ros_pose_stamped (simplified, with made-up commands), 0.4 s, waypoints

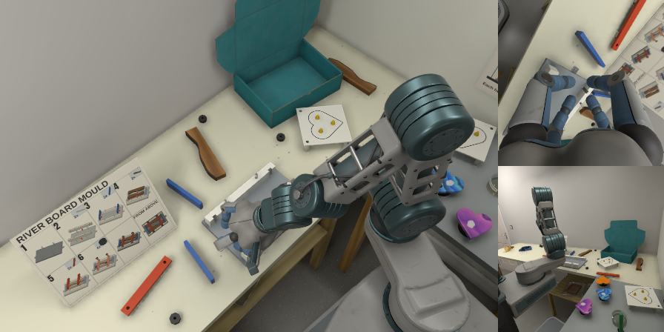R 440 195 106, 44 22 -87, 90 -6 43, 35, tips 0 -27 157, 27 0 157, 0 27 157, -27 0 158. Base. Camera 67 436 1049, 44 -34 -83, -62 -78 -1
pose: {position: {x: 0.4399, y: 0.1952, z: 0.1060}, orientation: {x: 0.687, y: 0.681, z: 0.240, w: 0.078}}
gripper: {position: 0.0348}
thumb: {thumb_x: 0.0000, thumb_y: -0.0270, thumb_z: 0.1574}
index: {index_x: 0.0272, index_y: 0.0000, index_z: 0.1574}
middle: {middle_x: 0.0000, middle_y: 0.0268, middle_z: 0.1575}
ring: {ring_x: -0.0269, ring_y: 0.0000, ring_z: 0.1576}
base: {forward: 0.0000, left: 0.0000, turn_left: 0.000}

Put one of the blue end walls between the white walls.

pose: {position: {x: 0.4579, y: 0.2455, z: 0.1039}, orientation: {x: 0.531, y: 0.835, z: 0.129, w: 0.062}}
gripper: {position: 0.0349}
thumb: {thumb_x: 0.0000, thumb_y: -0.0272, thumb_z: 0.1575}
index: {index_x: 0.0276, index_y: 0.0000, index_z: 0.1576}
middle: {middle_x: 0.0000, middle_y: 0.0272, middle_z: 0.1576}
ring: {ring_x: -0.0273, ring_y: 0.0000, ring_z: 0.1577}
